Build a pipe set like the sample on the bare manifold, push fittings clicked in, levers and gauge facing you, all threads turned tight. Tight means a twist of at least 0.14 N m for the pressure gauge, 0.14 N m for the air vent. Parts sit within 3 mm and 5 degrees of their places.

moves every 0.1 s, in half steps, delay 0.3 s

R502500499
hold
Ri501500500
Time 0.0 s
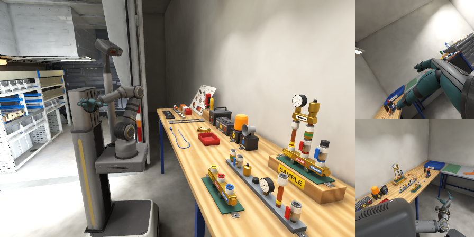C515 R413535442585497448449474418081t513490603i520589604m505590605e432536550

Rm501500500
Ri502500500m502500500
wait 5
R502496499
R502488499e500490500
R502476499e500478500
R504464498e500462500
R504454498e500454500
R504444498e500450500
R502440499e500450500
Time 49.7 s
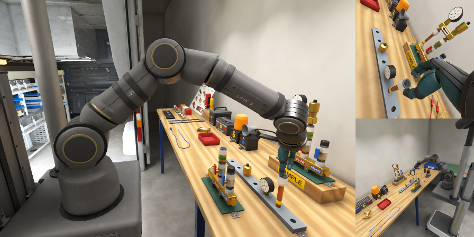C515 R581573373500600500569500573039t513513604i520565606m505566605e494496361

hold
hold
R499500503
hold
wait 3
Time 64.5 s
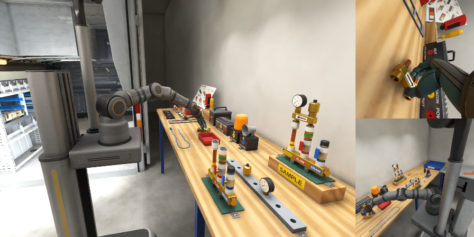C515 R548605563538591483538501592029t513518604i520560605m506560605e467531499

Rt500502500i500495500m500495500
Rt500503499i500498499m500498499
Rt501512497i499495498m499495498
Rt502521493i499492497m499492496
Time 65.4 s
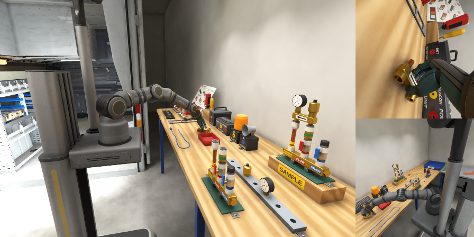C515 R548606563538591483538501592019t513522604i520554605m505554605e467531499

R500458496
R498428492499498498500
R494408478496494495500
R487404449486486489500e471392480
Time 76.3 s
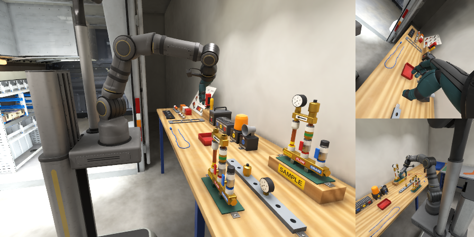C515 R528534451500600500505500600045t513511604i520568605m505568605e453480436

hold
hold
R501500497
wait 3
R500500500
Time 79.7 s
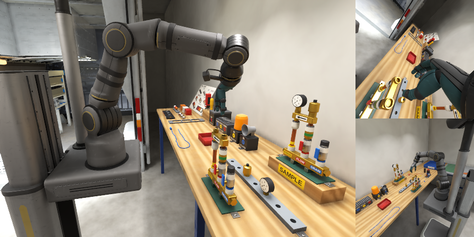C515 R539535407504600503506496600045t513511604i520568605m505568605e462480389

R578496545532528465500e507502510
R588494536531536463500e510502511
R596496521530548464500e508502507
R600504502527558468500e510502507
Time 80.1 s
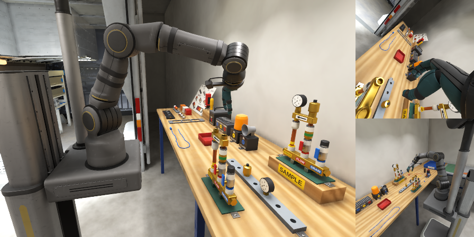C515 R548535413518597515512482598045t513511604i520568605m505568605e463480389

R598516478523568474500e510504507
R589536454517578483500e511504508
R573558429508586494500e509504509
R553578405496588506500e511504510
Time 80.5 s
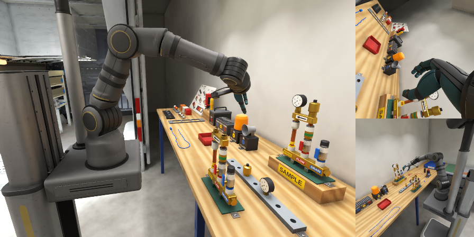C515 R567534418546586523534459585045t513511604i520568605m505568605e466481390

R533588385483584515500e515506508
R518584377468574522500e519510507
R505572383457558527500e522514505
R496560396452538534500e524516504
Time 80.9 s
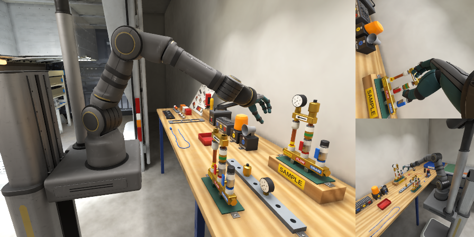C515 R580544404555584500569455557045t513511604i520568605m505568605e468482392

R484552419453520542500e527516505
R475550446461504549500e528516507
R467548471470490554500e526518508
R462548500482476557500e525518506
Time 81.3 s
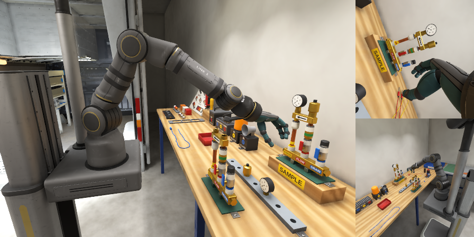C515 R580557383535586464590480539044t513511604i520568605m505568605e472485392

R460542523493464556500e525518506
R462536546506454550500e524518504
R467526562513448542500e522518505
R473516574522442532500e520518504
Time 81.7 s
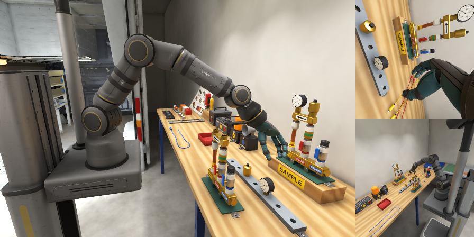C515 R574565378512586451589512543044t513511604i520568605m505568605e475487393

R478506581526438523500e520518504
R485496582531438514500e518516505
R490488582534440506500e518516505
R494482578533444500500e517514503
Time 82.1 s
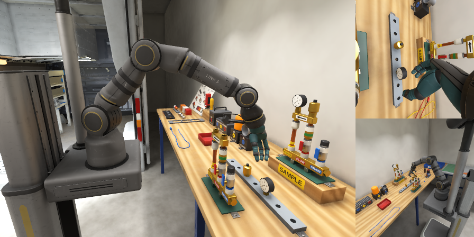C515 R567571390502592460563530572044t513511604i520568605m505568605e480491394

R497478570532448494500e514514502
R500476562529454491500e512512503
R501476550526462490500e510510502
R502480541522470490500e507508501
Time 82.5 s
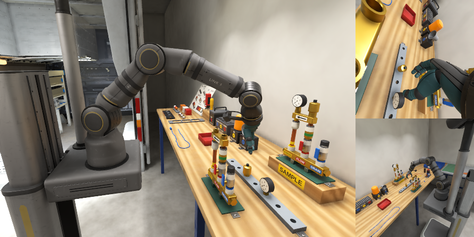C515 R566569405509598480531516594044t513511604i520568605m505568605e483493395

R503482530515478491500e504506500
R500490520510486493500e503504501
R500494509
hold
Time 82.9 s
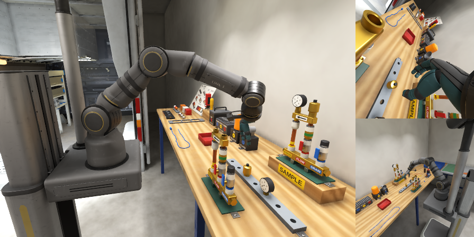C515 R566565414517598497511501599044t513511604i520568605m505568605e484494395

hold
hold
R504482498502500504500
R507468501499500507500
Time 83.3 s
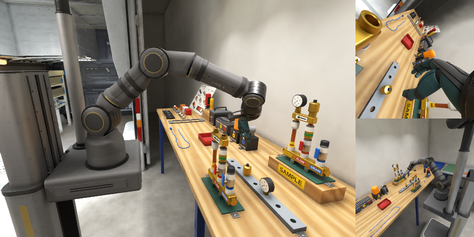C515 R566564417520598502505497600044t513511604i520568605m505568605e484495395

R516470501499500516500
R521490503498500523500
R524528504497500526500
R521562503497500521500
R514586502499500516500
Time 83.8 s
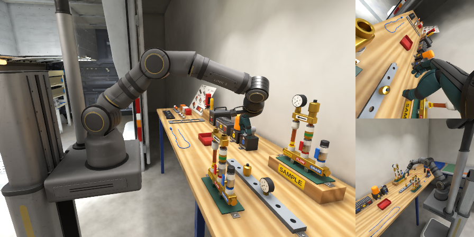C515 R568560417515599502505497600044t513511604i520568605m505568605e488499396

R510596502498500510500
R507598501
R503592501499500503500
R502576499
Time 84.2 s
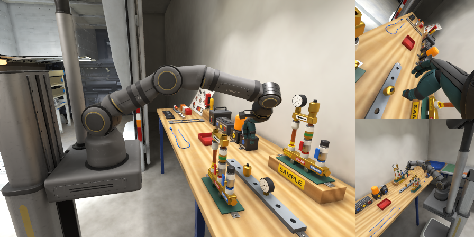C515 R571570417502600501505499600044t513511604i520568605m505568605e496512396

R500558500
R500532500
R500514500
hold
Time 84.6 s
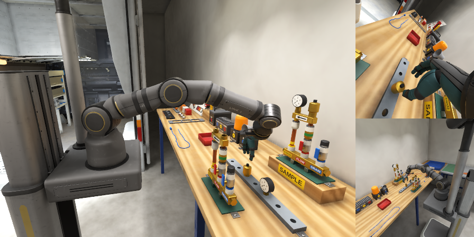C515 R571586417500600500505500600044t513511604i520568605m505568605e498519396

hold
hold
hold
hold
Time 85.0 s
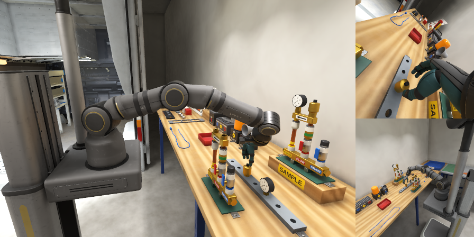C515 R571589417500600500505500600044t513511604i520568605m505568605e499520396

R498498501
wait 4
R499510498t500503500i500498500m500498500
R501522497t501509499i500496500m500496499
R501536497t500501500i500499500m500499500
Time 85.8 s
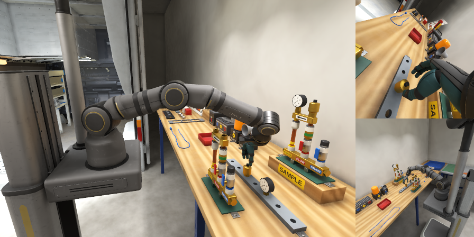C515 R571589418500600500505500600044t513511604i520568605m505568605e498519396

R502540499t500501500i500498500m500498500
R500538500499502498500t500503500i500495500m500496500
R500530500t500504500m500495500
R500520500t500504500i500496500m500495500
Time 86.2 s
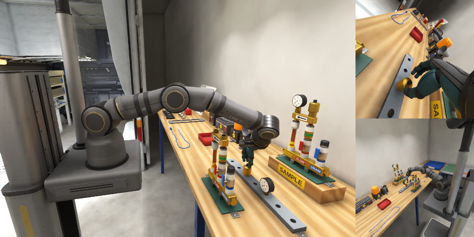C515 R571594417500600500505500600038t513515604i520565605m505565605e499522395

R499512498t500503500i500496500m500495500
Rt500498500i500496500m500495500
R499502498i500496500m501500500
Rt500506499i500499499m500499499
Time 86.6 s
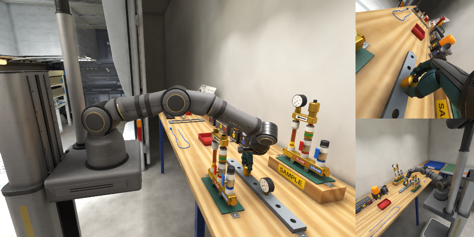C515 R571598417501600500506500600029t513518604i520560605m505559605e500524395

Rt501512498i499497499m500496498
Rt501512498i499496499
R500496500500498500500t500509498
R500482500500494500500t500510498i499494499m500494499
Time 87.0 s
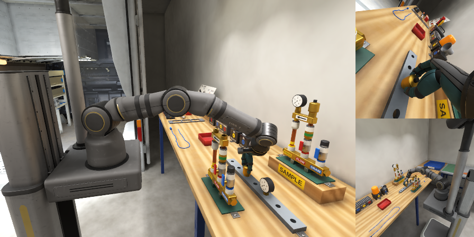C515 R571599417501600500506500600027t513519604i520558605m505558605e500524395

R500460500500488500500
R497430499500480500500m500494498
R495406498500474500500t501511498
R489390492500470500500t501513497i499493498m500493497
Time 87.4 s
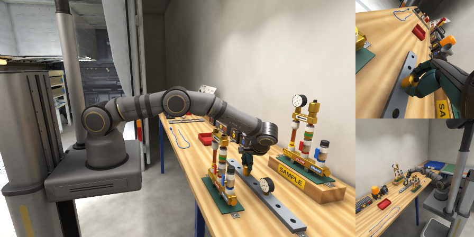C515 R571596417500600500503500600026t513520604i520558605m505558605e500524395

R483382488500468500500t501515497
R473382480500468500500t501515496
R464384475500470500500
R453390467500472500500
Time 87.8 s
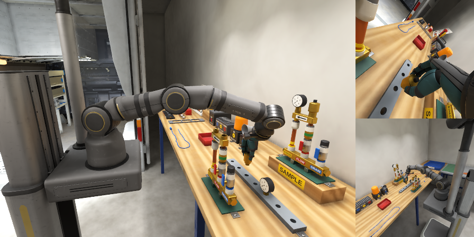C515 R570579416501600500486500599025t513519604i520557605m506557605e499521395

R445398462501474502500
R432408454499478503500
R428416450499482503500e450414492
R424424447500484500500
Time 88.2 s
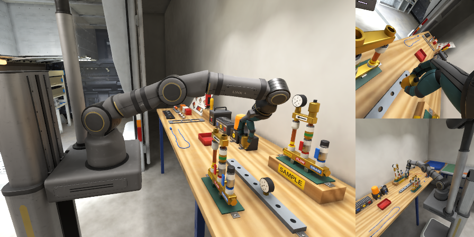C515 R563559411501600500469500595025t513520604i520558605m506558605e495512394

R424430447500484500500
R427442448501486502500
R433454452499486503500
R450478464499490503500
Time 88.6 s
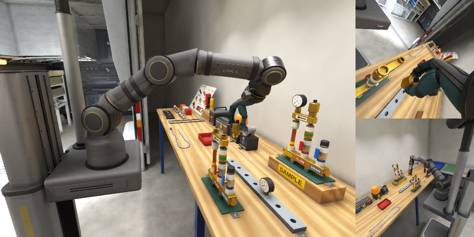C515 R550545403501600500459501591025t513520604i520558605m506558605e486497392

R467498476498492501500
R483506488
hold
hold
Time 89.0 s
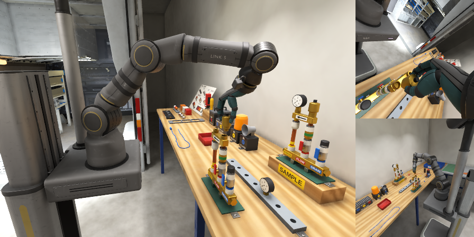C515 R540540396501600500453501588025t513520604i520558605m506558605e479490391

R500500500
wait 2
R503504501
R504510500503500501500
R504512500
R502512499
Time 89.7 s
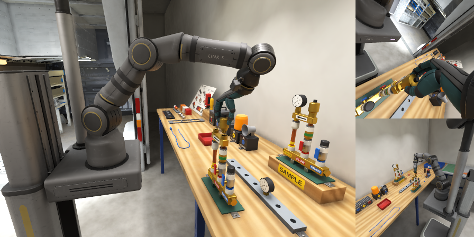C515 R539541395500600499452501588025t513520604i520558605m506558605e478489391

R500512500
R500514500
R500514500
R499514498
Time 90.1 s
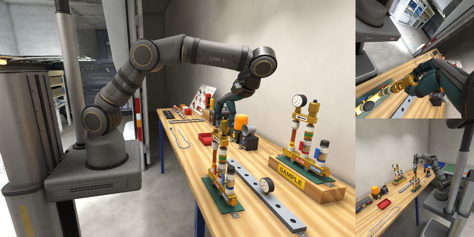C515 R539543395500600501452499588025t513520604i520558605m506558605e479490391

R500510500
hold
hold
R502504499498544501500
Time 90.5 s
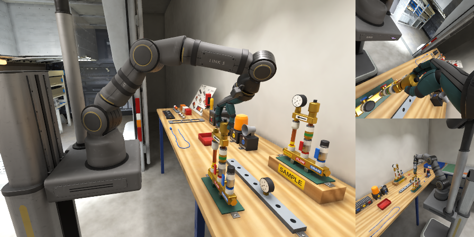C515 R539545395500600501452500588025t513520604i520557605m506557604e479490391

R503500501498588501500
R500500500500622500500
R500500500502630499500
R502500499502630499500
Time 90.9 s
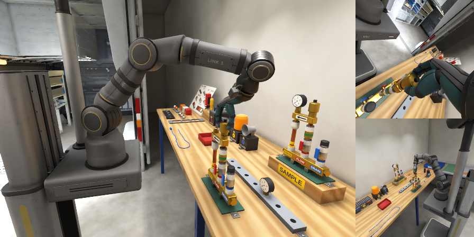C515 R539545395500600500471501596025t513520604i520557605m506557604e475487391

R502500499500630500500
R502500499500628500500
R502502499500628500500
R502502499500620500500
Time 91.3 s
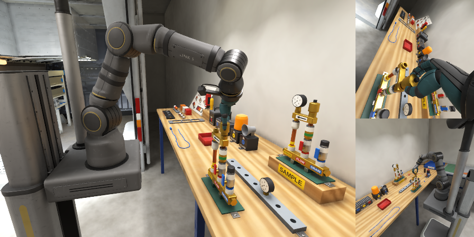C515 R539545395500600500548500588025t512520604i520557605m506558604e458477395

R501502497500612500500
R502502499500602500500
R502502499500596500500
R502502499500592500500
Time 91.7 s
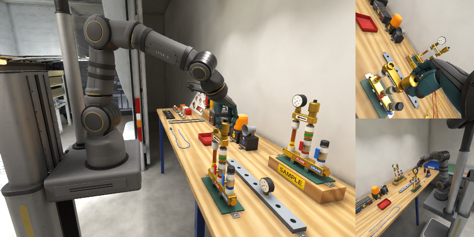C515 R539545395499600500595501532025t512520604i520558605m506558604e443474399

R502502499498592501500
R502502499498596501500
R504502498497604499500
R504500498497614499500
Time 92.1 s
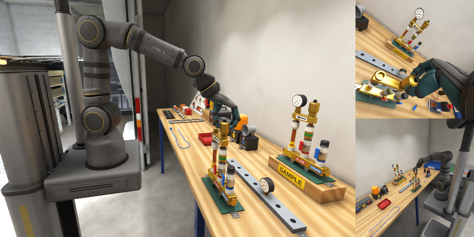C515 R539545395499600501598501482025t512520604i520558605m506558604e439473400

R504500498497624499500
R504500498498628501500
R502500499498630501500
R502502499499630503500
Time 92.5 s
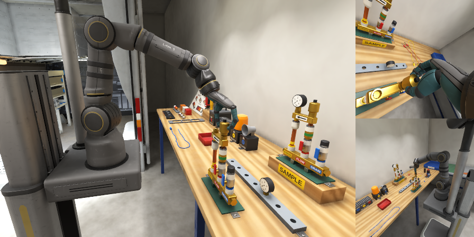C515 R539545395500600501562501421025t512520604i520558605m506558604e447474402

R499502498499630503500
R500502500499630503500
R500502500499622503500t502511498i500495499m499495499
R502500499499592503500t501503500i500499500m500498500
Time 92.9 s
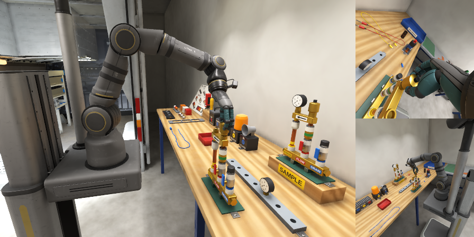C515 R539545395501600501488501401025t512520604i520558605m506558604e465480403

R502498499499546503500t500499500i500501500m500501500
R502500499499476503500t500499500i499501500
R500500500501418502500t500498500i499502500m500502500
R500498500500380500500t500498500i500502500m500502500
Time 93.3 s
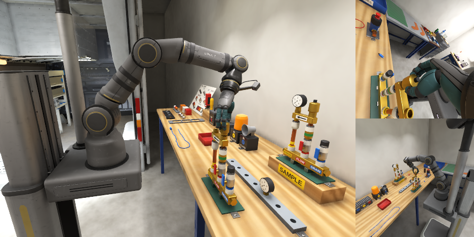C515 R539545395501600500435501424027t511519604i520559605m505559605e477488404

R500498500500370500500t500496500i500505500m500505500
R500498500500368500500t501496500
R500500500500368500500
R500500500500368500500i500502500
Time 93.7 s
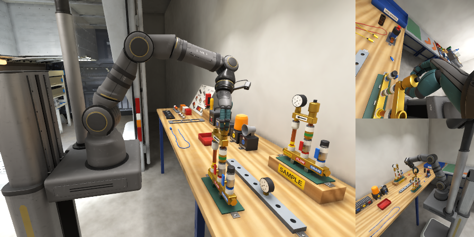C515 R539545395500600500488500401033t511516604i520562605m505562605e465480403

R500500500500372500500
R500500500500378500500
R500500500502386499500
R502498499502396499500
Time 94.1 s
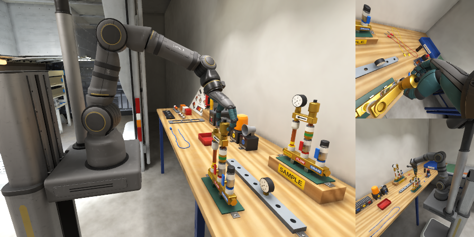C515 R539545395499600500563501423039t512514604i520565605m505565605e447474402

R504498498502404499500
R504498498499406498500
R503500496499406498500
R504498498499402498500
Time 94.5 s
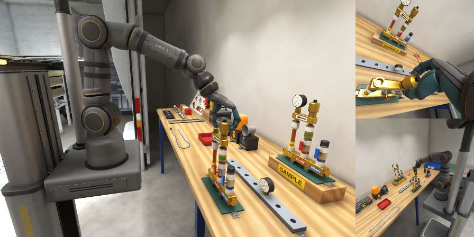C515 R539545396499600501597501477039t512514604i520565605m505565605e439473401

R504498500502396499500
R504498503502384499500
R503500501502376499500
R503500501501370497500
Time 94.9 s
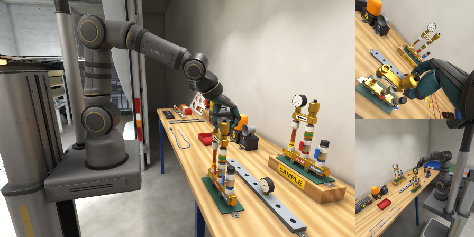C515 R539545395499600500594501534039t512514604i520565605m505565605e443474399

R502500499501368497500
R502500499502366499500
R500500500501368502500
R500500500501368502500
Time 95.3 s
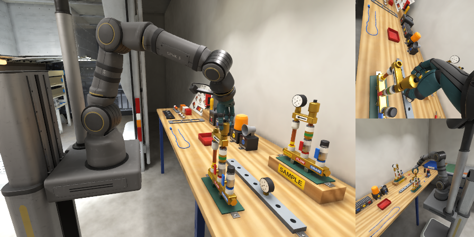C515 R539545395500600500544500590039t512514604i520565605m505565605e460478396

R500500500500378500500t501503500i500497500m500497500
R500500500500412500500t501505500i500496500m500495500
R500500500500450500500i500496500
R498498501500480500500t500504500i500496500m500496500
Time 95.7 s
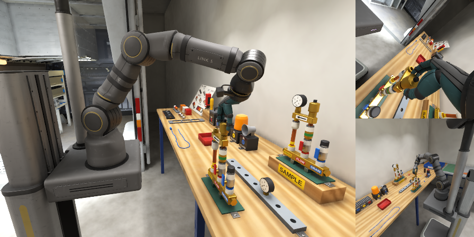C515 R539545395500600500466500594038t512514604i520565605m505565605e477488392

Rt500503500i500496500m500496500
Rt500503500i500496500m500496500
Rt500498500i500501500m500498500
Rt500505499i500499500m500498499
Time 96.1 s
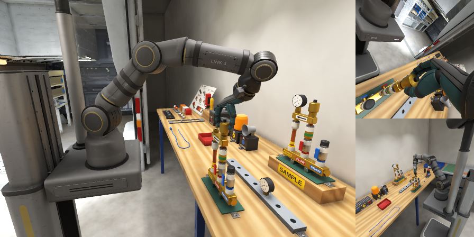C515 R539545395500600500446500584029t513518604i520560605m505559605e480491392

R501500497500510500500t501512497i500496499m500496498
R501500497500548500500t501515497i499494499m500495498
R500500500500590500500t501510498i499496499m500496499
R500498500500620500500t501510498i499495499m500495499
R500498500500630500500
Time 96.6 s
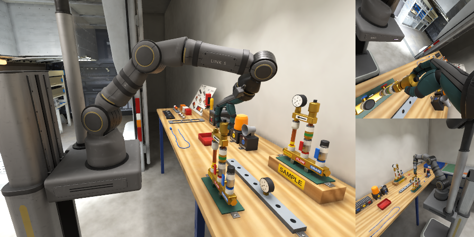C515 R540545395500600500453500588026t512520604i520559605m506558605e479490392

R500500500500632500500t502511498m499494498
R500500500500632500500t502513497i500494499
R500500500500632500500t502515497i499493499m500493498
R500500500500628500500t502516496m500493498
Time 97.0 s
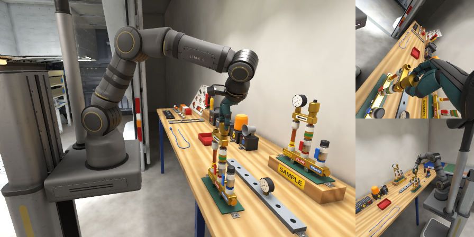C515 R539545395500600500526501597026t512520604i520559605m506558605e464480394

R500500500500620500500
R500500500500612500500t503515496
R501500502500604500500
R502500504499596498500
